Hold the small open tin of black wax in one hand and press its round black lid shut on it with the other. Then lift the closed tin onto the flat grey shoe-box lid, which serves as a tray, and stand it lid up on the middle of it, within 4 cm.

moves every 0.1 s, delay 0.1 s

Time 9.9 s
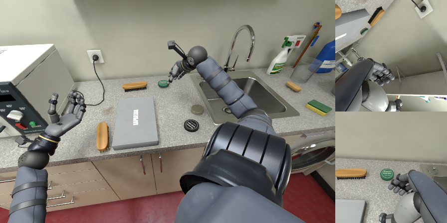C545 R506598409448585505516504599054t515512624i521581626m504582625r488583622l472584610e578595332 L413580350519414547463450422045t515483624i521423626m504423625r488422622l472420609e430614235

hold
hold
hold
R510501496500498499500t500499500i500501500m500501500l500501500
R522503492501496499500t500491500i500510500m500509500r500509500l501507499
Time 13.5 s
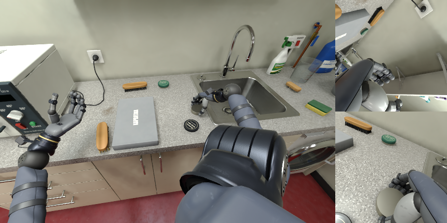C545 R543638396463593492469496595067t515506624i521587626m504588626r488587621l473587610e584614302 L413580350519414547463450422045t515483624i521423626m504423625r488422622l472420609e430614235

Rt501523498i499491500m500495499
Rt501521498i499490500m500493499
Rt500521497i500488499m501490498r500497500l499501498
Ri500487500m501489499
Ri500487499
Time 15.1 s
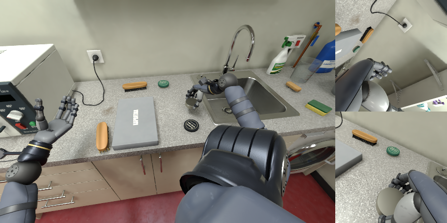C545 R531622392463593492470496595063t515509624i521585625m504588625r488584621l473584609e585611306 L407578341519419555493443418089t515505624i521401626m504402626r487401622l472402605e423620220

R452480484 L480494469492493515500
R452483484 L481495470491495516500
R451486484500501500500 L482494472491496516500
R451488484 L484494474490497516500
R451489483 L485494476489498516500
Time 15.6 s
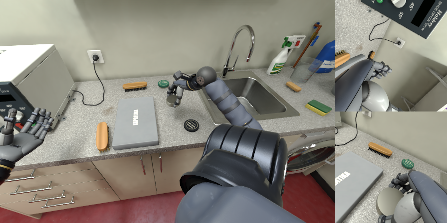C545 R506612384464593492470496595063t515509624i521585625m504588625r488584621l473584609e582608316 L398576325533436569522434428089t515505625i521401626m504402626r487401622l472401605e401608197

R450491483 L485495477489499516500
R450493483 L486495479489500515500e482466475
R450494483 L487495480488501515500e486468479
R450495483 L488494482488501515500
R450497483 L489494484488501515500
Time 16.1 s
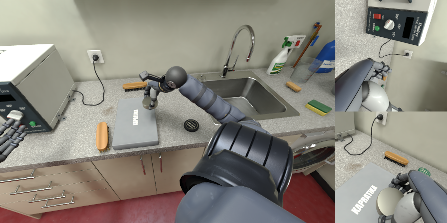C545 R478607375464593493471496595063t515509624i521585625m504588625r488584621l473584609e571602332 L390575313547463581543430443089t515505625i521401626m504402626r487401622l472401605e387587182

R450499483 L491495486488502515500
R449500482 L491495487488503515500
R449501482500500500500 L492495488488503514500
R449503482 L494495490487503514500
R450504482 L495496492487504514500
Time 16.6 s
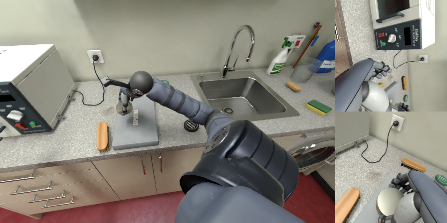C545 R451607366464593493471496596063t515509624i521585625m504588625r488584621l473584609e545605341 L385573306555496583561433457089t515505625i521401626m504402626r487401622l472401605e384575177

R450506482 L496496494488504514500
R451508483 L497496496489504513500
R451510483 L498497498490504512500
R452513484501501501500 L499498499492503509500
R453517484 L500498500494502506500
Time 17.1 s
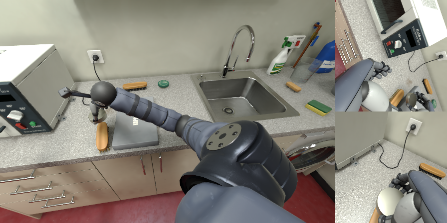C545 R424611357464593492471497596063t515509624i521585625m504588625r488584621l473584609e518609338 L383573302558528577574442466089t515505625i521401626m504402626r487401622l472401605e382566179

R455521484 L500499500497501504500
R457525485500500500500 L501500500
R463531487
R471535490e484505486
R483535494e494506490 Le500496499
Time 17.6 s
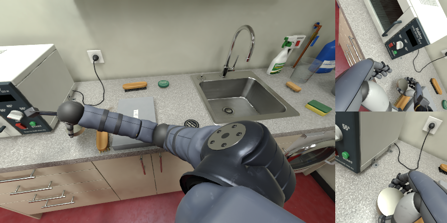C545 R399623349464593493471496596063t515509624i521585625m504588625r488584621l473584609e499611328 L383573302557536574577445468089t515505625i521401626m504402626r487401622l472401605e382564181

R493530498
R499521500
R501513500
R501507500
R500505500
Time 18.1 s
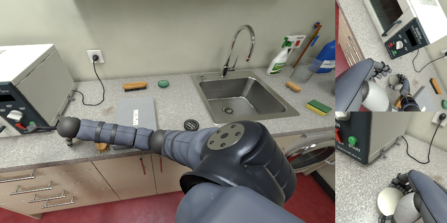C545 R394637347464593493472496596063t515509624i521585625m504588625r488584621l473584609e498613324 L383572302557536574577445467089t515505625i521401626m504402626r487401622l472401605e381563181

R500502500
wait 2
Rt500517499i500492500m500493499
Rt500506500i500497500m500498500r500499500
Rt500499500i500501500m500501500r500501500l500501500
Rt500498500i500502500m500502500r500502500l500503500
Rt500497500i500503500m500503500r500504500l500503500
Rt500496500i500504500m500504500r500505500l500504500
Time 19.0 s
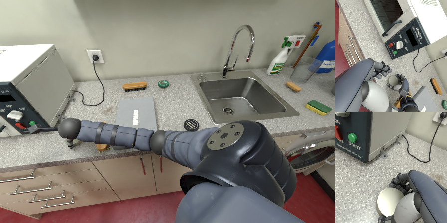C545 R394638347464593493472496596067t515506624i522587625m504590625r488585621l472586609e498614324 L383573302557536574577445467089t515505625i521401626m504402626r487401622l472401605e381563181

Rt500488500i500511500m500511500r500512500l500511497
Ri499511500m500509500r499517500
Rm500505500r499517499l500508497
Rr499512499l500504498
R500498500r500499500
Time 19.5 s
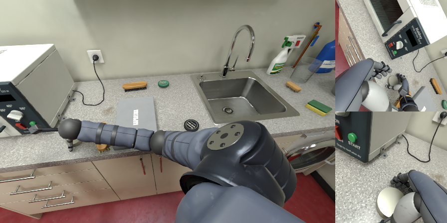C545 R394638347464593493472496596091t515494624i521600625m504600626r487604621l472598606e498614324 L383573302557536574577445467089t515505625i521401626m504402626r487401622l472401605e382563181

R500491500r500495501
R501482500r500494501
R505472501
R512466502500499499500 L500500501500501500500
R526465504501498498500r500499500e514492517 L502503506499503502500
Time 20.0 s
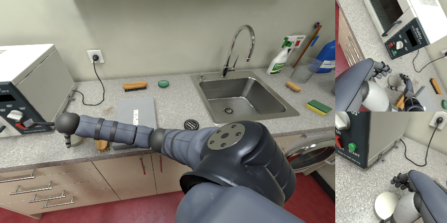C545 R395631347464593493472496596091t515494624i521600625m504599626r487601622l473598606e498612326 L383573302557536574577445467089t515505625i521401626m504402626r487401622l472401605e382563181

R539468506501497498500 L504508512498504505500
R547474508501496497500 L506511518496506509500
R550479509501495497500 L506513522495508511500
R552483509501495497500 L507514523495510512500
R553485508501495496500 L506515523495510513500
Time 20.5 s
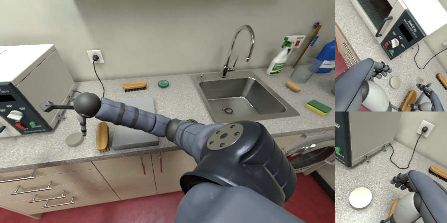C545 R418614351468595494465495593091t515494624i521600625m504599626r487600622l473598606e511610335 L385578310559548564580454461089t515505625i521401626m504402626r487401622l472401605e381563189

R553488508501495496500 L506515522495510513500
R554490509501495496500 L506515521495510513500
R555492509501495496500e553486511 L507515521495510513500
R555493509501495496500e557482509 L507514521495510513500
R554495509501495496500 L506514520495510513500
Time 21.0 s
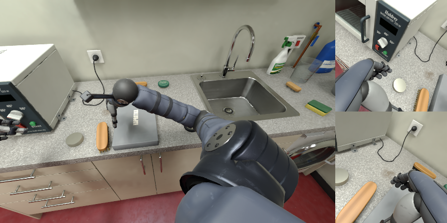C545 R448608355475597494456495590091t515494624i521600625m504599626r487600622l473598606e537606341 L389588322556568547580469449089t515505625i521401626m504402626r487401622l472401605e383562204

R554496508501495496500 L506514519496510514500
R552497507501495496500 L506515518496510513500
R550497507501495496500e556477486 L506514517495510512500
R548499507501496497500e547491476 L505514516495509512500
R547501508500497498500e537508468 L505514516496509512500
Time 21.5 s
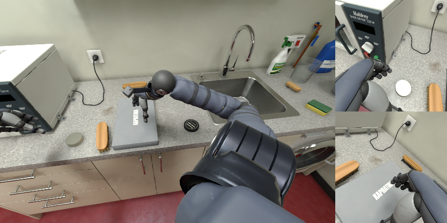C545 R477606359482598494448496585091t515494624i521600625m504599626r487600622l473598606e570593339 L391596331545584530575483436089t515505625i521401626m504402626r487401622l472401605e387561218

R549502508500498498500e529520461 L505516516496509512500
R552504509501498498500 L506517517496509513500
R555507509 L507519518495510513500
R556509509 L507520518495510513500
R554513509 L507522518495510513500
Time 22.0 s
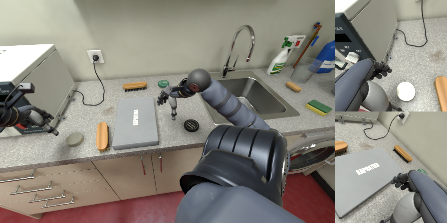C545 R505609363484599494444496583091t515494624i521600625m504599626r487600622l473598606e586603317 L394606340529595515564493424089t515505625i521401626m504402626r487401622l472401605e394561231

R552517508 L506524517495510513500e518501523
R546521507 L505525515496509512500
R538526505 L504525512497507510500
R526526504 L503524509498505506500
R513523502 L502520505
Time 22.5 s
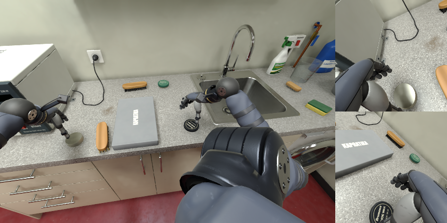C545 R529620367484599494444496583091t515494624i521600625m504599626r487600622l473598606e591610294 L396619348510599505552499414089t515505625i521401626m504402626r487401622l472401605e403563243

R504516500500500499500 L500513502
R501507500 L499507500
hold
hold
hold
R500508500 L500508500
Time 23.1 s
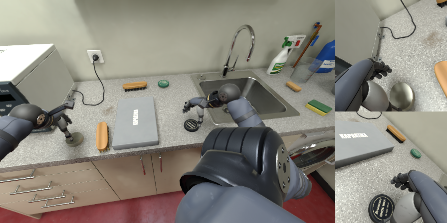C545 R531625367485599494444497583091t515494624i521600625m504599626r487600622l473598606e591612289 L397624349509600504551499414089t515505625i521401626m504402626r487401622l472401605e406566245

R500516500 L501517500
R500521500 L501523500
R501522500 L501523500
R501520500 L501521500
R501517500 L501518500
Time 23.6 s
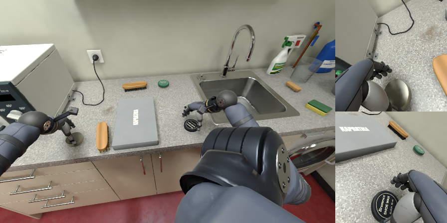C545 R532633367485599494444497583091t515494624i521600625m504599626r487600622l473598606e589614286 L397633349509599504551499414089t515505625i521401626m504402626r487401622l472401605e408571246

R500512499 L501513500
R500508499 L500509500
R500504500 L500504500
hold
hold
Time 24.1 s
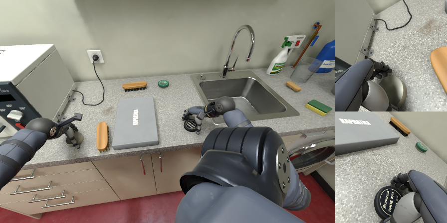C545 R532639367485599494444496583091t515494624i521600625m504600625r487600622l473598606e588615283 L397639349509600505551500414089t515505625i521401626m504402625r487401622l472401605e410575247

hold
L500495500
L500490500
L500491501e498492500
Rt499501501m500501500
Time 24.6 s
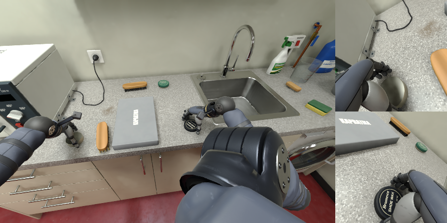C545 R532639368485599494444496583091t515494624i521600625m504599625r487600622l473598606e588615284 L397636349509600505551500414089t515505625i521401626m504401625r487401622l472401605e409574246

hold
hold
Rt500503500i500496500m500496500r500496500l500496502 L500501500t500496500i500503500m500504500r500503500l500504502
Rt500509499i500488500m500487500r500488500l500490504 L500502500t500488500i500511500m500512500r500511500l500510504
R500501500t500510500r500488500 Li500511500l500511503
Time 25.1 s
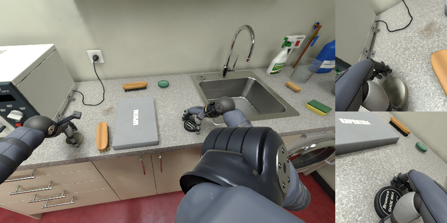C545 R532639368485599494444496583089t515494625i521597626m504599625r487598622l473596607e588615283 L397636349509600505551499414085t515503625i521403626m504403625r488403622l472403606e409573246

Rt500512500i500490500m500489501r500490500l500496502 Lt500490500i500510500m500512500r500511500l500510502
Rt500504500i500496500m500500501l500498500 Lt500497500i500503500m500505500r500504500
Rt500506501i500499500m500498500r500497500l500498500 Lt500502500i500503500m500499500r500504500
Rt500515501i500495500m500496500 Li500503500r500503500l500501500
Rt500524500i500490500m500494499l499501499
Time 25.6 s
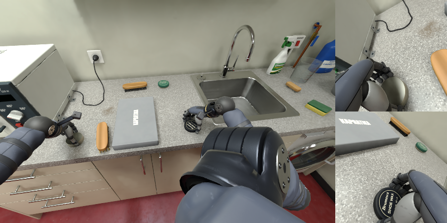C545 R531639368485599494444496583075t515499624i521588625m504590625r487586622l473585610e588615284 L397637349509600505551499414067t516495625i521414626m504413626r488415622l472415609e409573246

Rt500525500m500493500 Li500504500
Ri500489500m500492500r500497500l499502498 Lt500495500i500501500m500502500r500501500
L500499501501499501500t500486500i500504500m500504500
R500499500m500491499 L500492500501497501500t501478499i500508499m500506499
R500495500 L500485500501496501500t501479499i500511499m500506499
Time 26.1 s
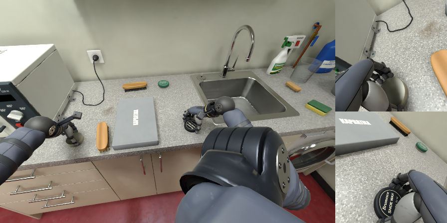C545 R532639367485599494444497583073t515501625i521587625m504590625r487585622l473584609e588615284 L397636349508600505552500415064t515494625i521416626m504413626r488417622l472416609e409573246

R499490501 L500479499501494499500t501479498i499513499m500509499r500504499l500502500
R498485501 L501475498502492495500t500479498i499513499
R495482501 L500478498502491490500l500502500
R492480502499500500500 L499484498503492486500
R487479505498498501500 L499488498504493483500
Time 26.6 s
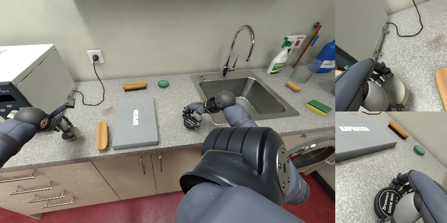C545 R530632368485599494444497583073t515501625i521587625m504590625r487585622l472585609e589614287 L398625348517598510563497422063t516493625i521417626m504414625r487418621l472418609e405568244

R483479507498497503500 L499489498504493483500
R480481508497497503500 L499488498505493483500
R477482508497497503500 L500488498505493483500
R475484508497497504500 L500489497505493483500
R474486508496496504500 L500490497505493483500
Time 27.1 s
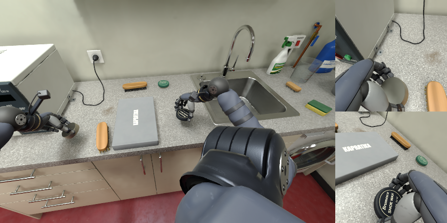C545 R519622372481597488440498580073t515501625i521587625m504590625r487585622l472585609e588611301 L399619348545587522569482430063t516493625i521417626m504414625r487418621l472418609e402570240

R473487508496496504500 L500490497506494483500
R472488509497496504500 L501491498506494483500
R472489508497496504500 L501491497506494483500
R472489508496496504500 L501492497506494482500
R472489507496496504500 L502492497506494483500
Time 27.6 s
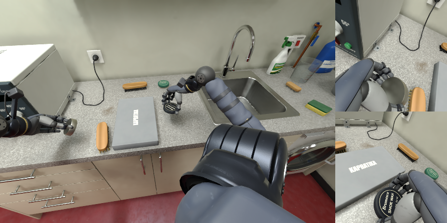C545 R506616376476595480435499576073t515501625i521587625m504590625r487585622l472585609e583607316 L400613347564568535569468436063t516493625i521417626m504414625r487418621l472418609e399576234

R472490507496496504500 L502492497506494483500
R472490507496496504500 L502491497507495483500
R472489506497496505500 L502493497507495483500t499478498m501508499
R471489505497496505500 L503493497507495483500
R471490505496496504500 L503492498507495483500e501515489
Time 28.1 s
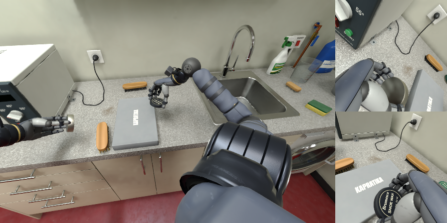C545 R489609379470591470428499570073t515501625i521587625m504590625r487585622l472585609e576601329 L401607346578536551562452438063t515493625i521417626m504414625r487418621l472418609e398583228

R472489505496496504500 L503493498507495483500e501514490
R472488504496496505500 L504493498508496483500
R471488503496496505500 L504493497508496483500
R472487502496496504500 L504493497507496483500
R472486501496496504500 L505493498507496483500
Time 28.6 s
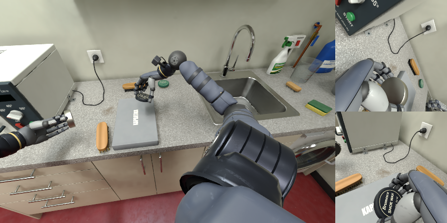C545 R473603382466585460423499564073t515501625i521587625m504590625r487585622l472585609e566596339 L403602345580503560551443436063t515493625i521417626m504413625r487418621l472418609e399592223

R472486501496496505500 L505493498508496482500
R473486500496496505500 L505493498508497482500
R473485499496496504500 L506493499508497483500
R474484498497496504500 L506492499507497483500
R474483497497497504500 L506492499507498483500
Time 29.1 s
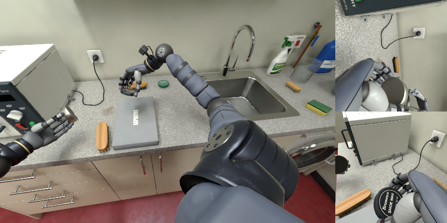C545 R458595382464579451418498557073t515501625i521587625m504590625r487585622l472585609e551595346 L406597345571469564535438430063t515493625i521417626m504413625r487418621l472418609e405603220

R475483496496497504500 L506492499508498482500
R476482495496496504500 L507492500507498482500
R476481494497496504500 L508492500507499482500
R477481493497497504500 L508491500507500482500
R478480493497497504500 L508492501506501482500
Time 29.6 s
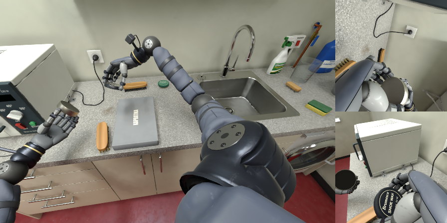C545 R444585379462573444414495551073t515501625i521587625m504590625r487585622l472585609e537593350 L409592344553440559516438423063t515493625i521417626m504413625r487418621l472418609e414612221

R478480492497497504500 L508491502505502482500
R478481491497497503500 L508492503505504482500
R479482490497497502500 L506491504504505482500e507500508
R481485491498499502500 L505493506503507483500e499494508
R482487491 L504494507502508484500e496491509
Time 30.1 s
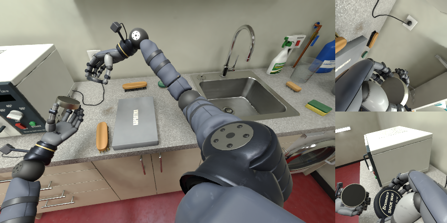C545 R432574374462568437412493547073t515501625i521587625m504590625r487585622l472585609e524589351 L412586346533420551491444418063t515493625i521417626m504413625r487418621l472418609e423616225

R484491493 L503496508501508485500e497490510
R486495494 L501497508500507487500e497490510
R489498496500500500500 L500498507499505490500e498492508
R491500498 L500499505499503493500e499495506
L500500503500502496500e499497504
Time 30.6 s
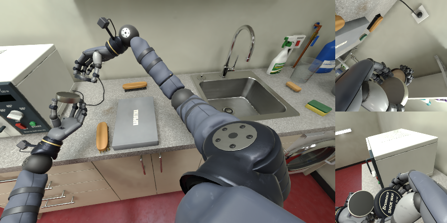C545 R425571371461567437412493547073t515501625i521587625m504590625r487585622l472585609e518587351 L412585350519414547468449420063t515493625i521417626m504413625r487418621l472418609e421611230

R499500499t499523499i499489500m501491499r501496500
hold
hold
R497497492499500501500t499528499i499486500m500490499
R494496484498500501500t501541495i499480498m500487498r501494500
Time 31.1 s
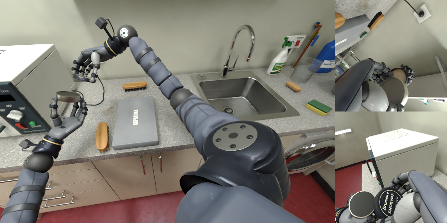C545 R424571371461567437412493547073t515501624i521587626m504590625r488585622l472585609e517587351 L412584350517413547465450421063t515493625i521417626m504413625r487418621l472418609e421610231

R491496477498500501500t501542494i499479498m500486498
R489498474497500502500
R489502475497499502500t502542494 Lt501478498r501503500
R491505480497500502500m501485498
R494507486
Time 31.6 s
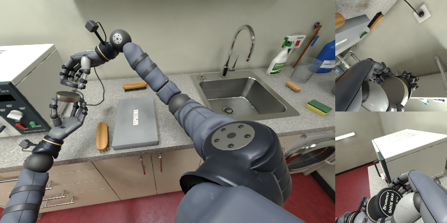C545 R418571359459563434412493547071t515503625i520586626m504590625r488585622l472585609e515591349 L412584350517413547466450421063t515493625i521417626m504413625r487418621l472418609e421610231

R496508490498500501500
R497509493
R497508496
R498506497
R499503497
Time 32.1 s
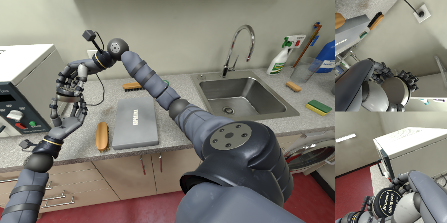C545 R416575354458561432412493548071t515503625i520586626m504590625r488585622l472585609e515596346 L412585350517413547466450421063t515493625i521417626m504414625r488418622l472418609e421610231

R499500496501500500500
R498498494502500499500
R497498494503500499500
R497498494504500498500
R497499494506500497500
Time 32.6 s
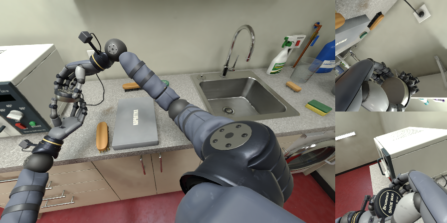C545 R415575352459564435412492547071t515503625i520586626m504590625r488585622l472585609e515596346 L412585350517413547466450421063t516493625i521417625m504414625r488418622l472418609e421610231

R498499495508501497500
R499501496509501496500
R499503497508501496500t499538493i500486498r501492499
R499507499505500497500t497529497i500494500m500490499r501495499
R500509500503500498500t495522498i500498500m500492499r501496500
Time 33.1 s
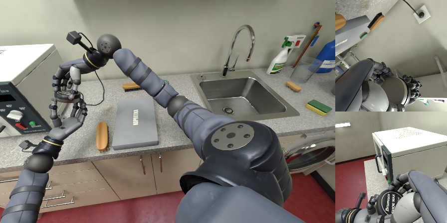C545 R414575351462574445412491548062t518507625i520579625m505589625r487587622l472585609e514593348 L411585350517413547466450421062t516493625i521417625m504414625r488419622l472418609e421611231

R500508500t494514499i500498500m499495500r501493500
Rt493507500i500499500m499497500r500498500 Lt498479498i499513499
Rt493503500i500502500m499498500r500499500
Rt493501500i501504500
Rt495502500i500502500m500498500r501497500
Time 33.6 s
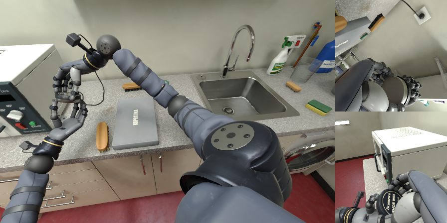C545 R414576351463576446412491547062t517508625i520581626m505587625r488586622l472585609e514593348 L411586350517414548466449421062t517492625i521416625m504413625r488418622l472418609e421611231

R500503501t500502500i500499500m500499500r500499500
R501499502t502501500m500501500r500501500l500501500 L501495500
R503495503t503500500i499500500m500502500r499503500l500503500
R503493505t502498500i500502500m500504500r500504500l500504500
R503490506i500502500m500503500r500503500
